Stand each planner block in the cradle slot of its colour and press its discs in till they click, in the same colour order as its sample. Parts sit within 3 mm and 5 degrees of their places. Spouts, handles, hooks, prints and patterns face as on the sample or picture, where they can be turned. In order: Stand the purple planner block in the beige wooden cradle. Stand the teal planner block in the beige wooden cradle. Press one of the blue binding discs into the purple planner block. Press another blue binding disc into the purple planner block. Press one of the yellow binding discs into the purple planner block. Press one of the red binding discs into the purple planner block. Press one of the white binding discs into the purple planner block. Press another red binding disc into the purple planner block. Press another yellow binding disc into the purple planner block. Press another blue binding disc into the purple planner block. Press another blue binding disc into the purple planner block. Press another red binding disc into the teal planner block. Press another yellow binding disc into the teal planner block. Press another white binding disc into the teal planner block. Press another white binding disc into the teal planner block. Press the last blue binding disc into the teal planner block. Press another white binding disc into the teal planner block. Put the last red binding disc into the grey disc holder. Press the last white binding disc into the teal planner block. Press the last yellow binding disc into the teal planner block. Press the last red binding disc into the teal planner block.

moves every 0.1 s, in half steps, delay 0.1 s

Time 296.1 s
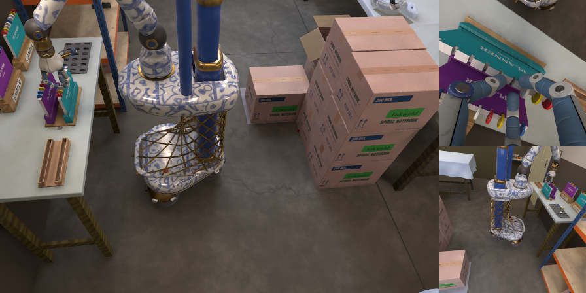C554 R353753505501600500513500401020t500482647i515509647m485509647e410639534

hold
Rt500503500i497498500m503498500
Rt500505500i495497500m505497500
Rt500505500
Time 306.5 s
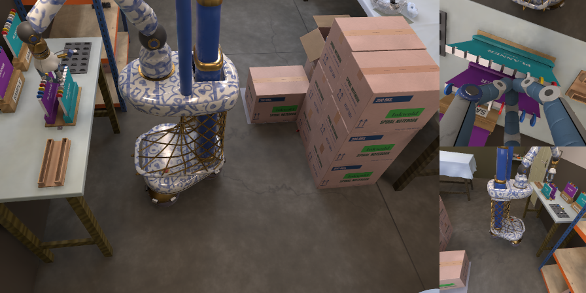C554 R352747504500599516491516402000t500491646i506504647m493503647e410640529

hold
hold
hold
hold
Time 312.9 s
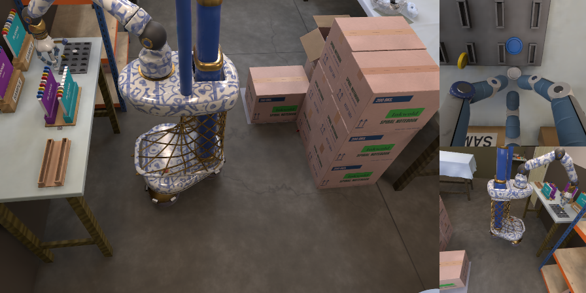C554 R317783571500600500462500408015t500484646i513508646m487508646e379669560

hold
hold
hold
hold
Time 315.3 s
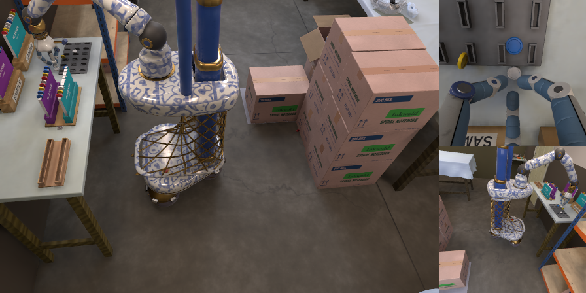C554 R317783571500600500462500408015t500484646i513508646m487508646e379669560

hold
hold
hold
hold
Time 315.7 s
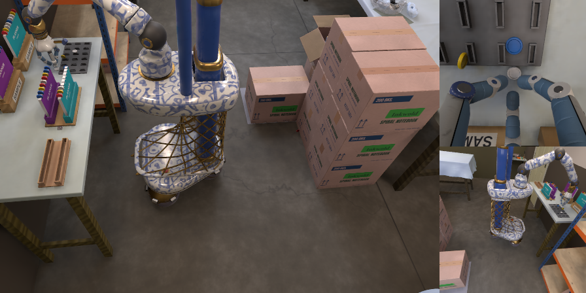C554 R317783571500600500462500408015t500484646i513508646m487508646e379669560

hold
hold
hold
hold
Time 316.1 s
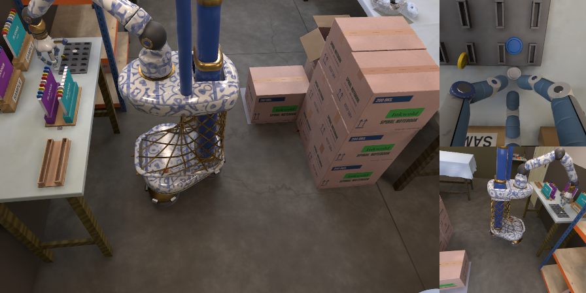C554 R317783571500600500462500408015t500484646i513508646m487508646e379669560

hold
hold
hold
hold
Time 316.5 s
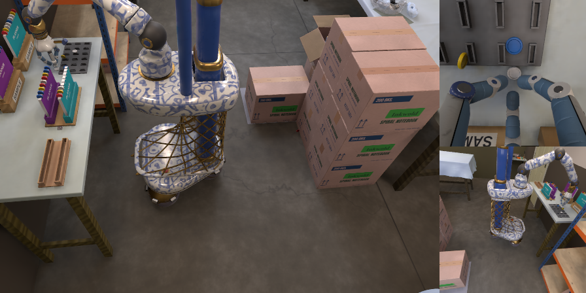C554 R317783571500600500462500408015t500484646i513508646m487508646e379669560

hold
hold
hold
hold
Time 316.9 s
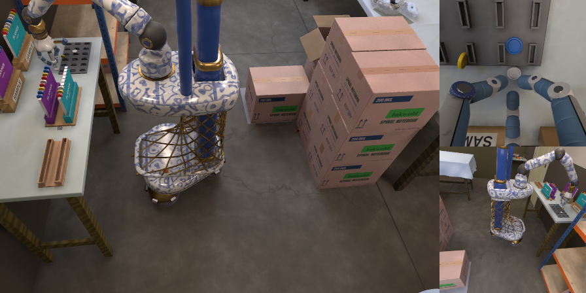C554 R317783571500600500462500408015t500484646i513508646m487508646e379669560

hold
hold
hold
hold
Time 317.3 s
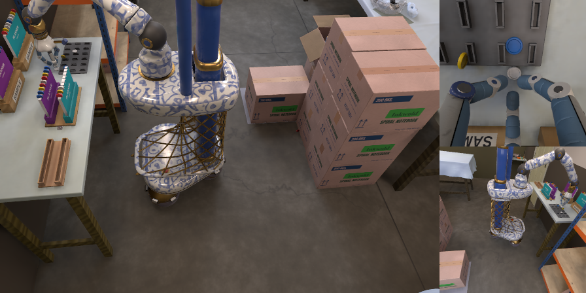C554 R317783571500600500462500408015t500484646i513508646m487508646e379669560

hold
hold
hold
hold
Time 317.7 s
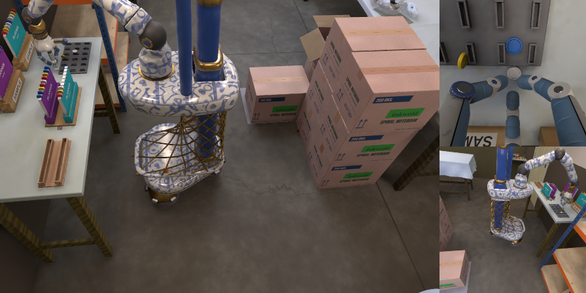C554 R317783571500600500462500408015t500484646i513508646m487508646e379669560

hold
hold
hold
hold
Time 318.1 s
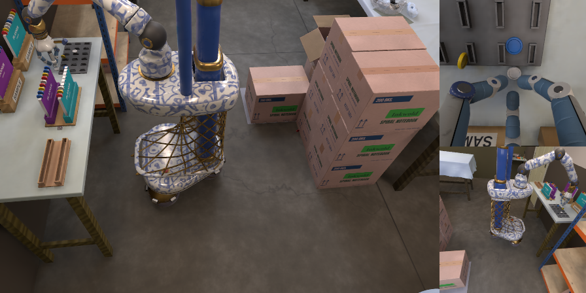C554 R317783571500600500462500408015t500484646i513508646m487508646e379669560

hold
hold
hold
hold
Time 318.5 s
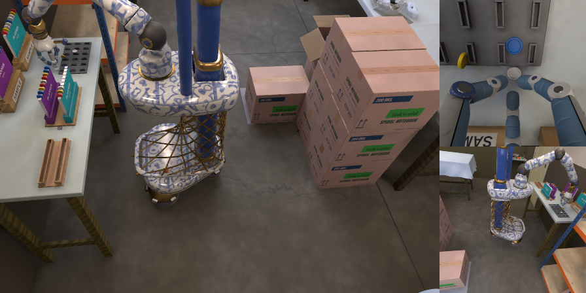C554 R317783571500600500462500408015t500484646i513508646m487508646e379669560

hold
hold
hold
R503506499t500501500i499499500
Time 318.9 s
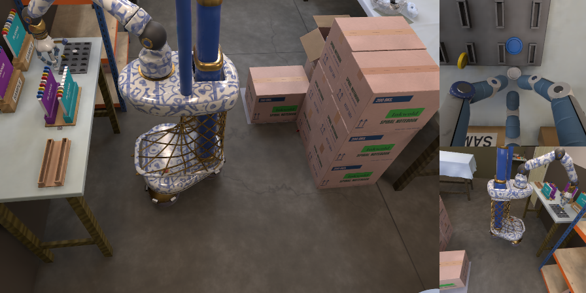C554 R317783571500600500462500408015t500484646i513508646m487508646e379669560

R505514499t500504500i496497500m503498500
R505520499
R503520499t500504500i496497500m503498500
R500520500t500504500i495498500m504498500
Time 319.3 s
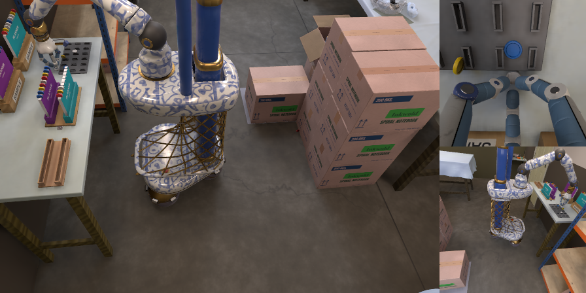C554 R317786570500600500462500408008t500488646i510506647m489506646e378670560

R500518500t500504500i495498500m504498500
R500510500t500504500i495498500m504498500
Rt500504500i497498500m504498500
Rt500505500m504498500
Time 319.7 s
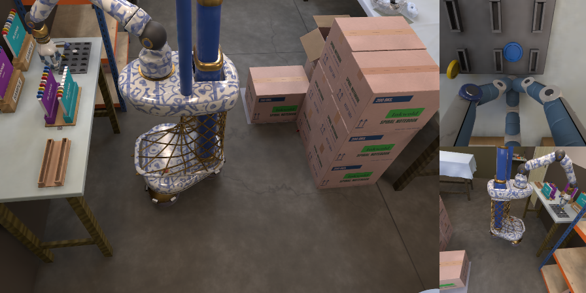C554 R317788570500600500462500408000t500491647i506504647m492504647e377671560

Rt500507497i491495495m509495495
Rt500520488i475486481m524486482
R497506501t500530477i464479464m535479465
R491506499t500532475i462478460m537479461
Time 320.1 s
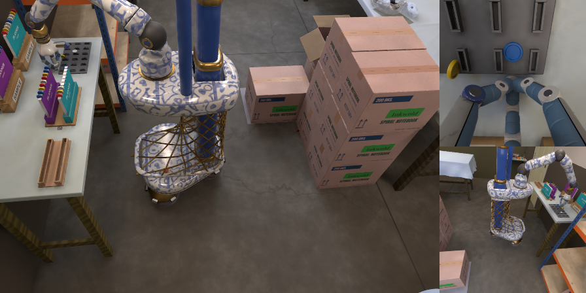C554 R317788570500600500462500408000t500494647i505503647m494503646e377671560

R488504498
R488504498t500530476
R488504498
R488504498
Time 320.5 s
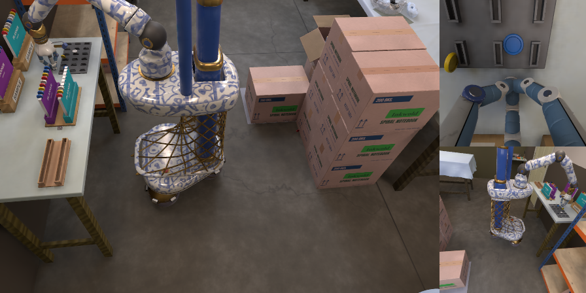C554 R315788570500600500462500408000t500495646i504503646m494503646e376673560

R489504498m536479462
hold
R500496500t500526480i467480467m533482468
R501482498t500512491i483489485m518490486
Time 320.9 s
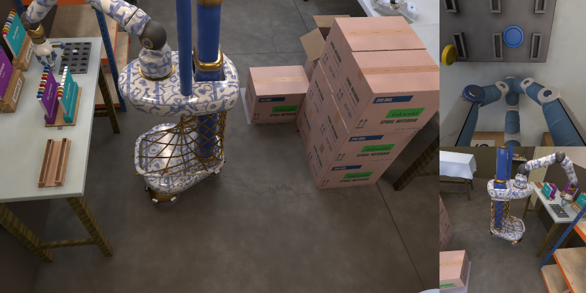C554 R313788570500600500462500408000t500495646i504503646m494503646e375674560

R500470500t500495499i503500498m499501498
R500466500t500490501i509505501m492505501
R500476500i509505501m492505501
R500488500
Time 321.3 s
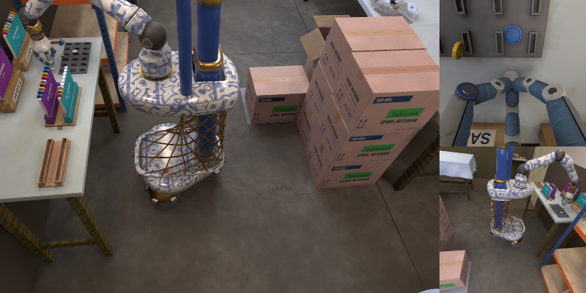C554 R313783570500600500462500408006t500488646i509505646m490505646e377671560

Ri503502500
Rm500501500
hold
hold
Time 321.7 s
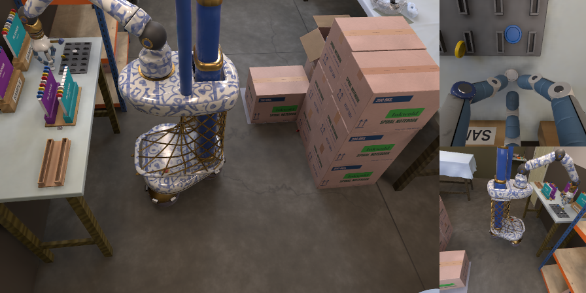C554 R313782570500600500462500408016t500484647i514508646m486508647e378671560

R514492503t500498500i502501500m498501500
R528482507
R533476510
R530478508
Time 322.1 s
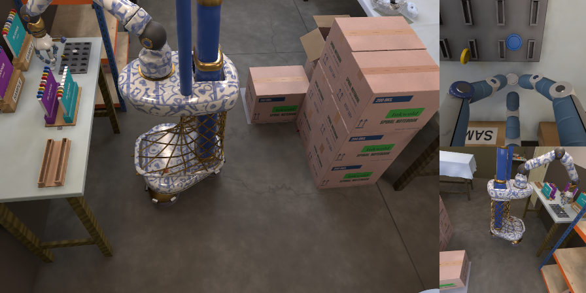C554 R317780571500600500462500408019t500483647i515509646m485509646e380668560

R519486504
hold
hold
hold
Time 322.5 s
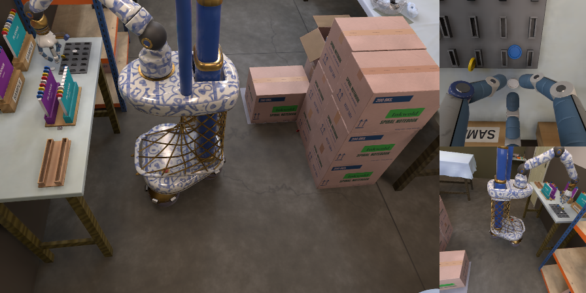C554 R320777572500600500462500408020t500482647i516509646m485509647e383664560

Rt500499500i501501500m499501500
Rt500487504i511506504m489506504
Rt500465506i530517506m470517506
Rt500451502i546526502m454526502
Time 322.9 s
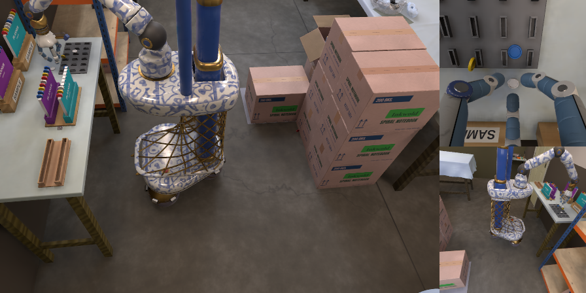C554 R320777572500600500462500408033t500475649i521512649m479512649e383664560

Rt500454497i544526496m456526496
Rt500468494i529517494m470517494
hold
Rm495503498
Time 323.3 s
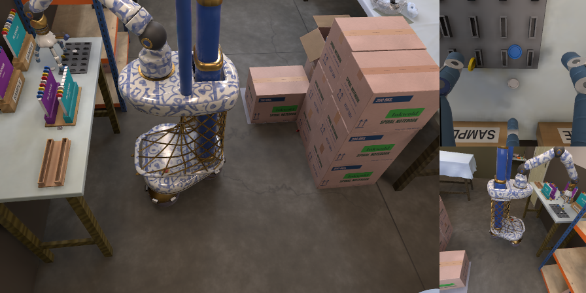C554 R320777572500600500462500408141t500422648i568539648m432539648e383664560

Ri502501499
Rt500505500i499499500m502499500
Rt500514500i493496500m507496500
Rt500512500i490494500m510494500
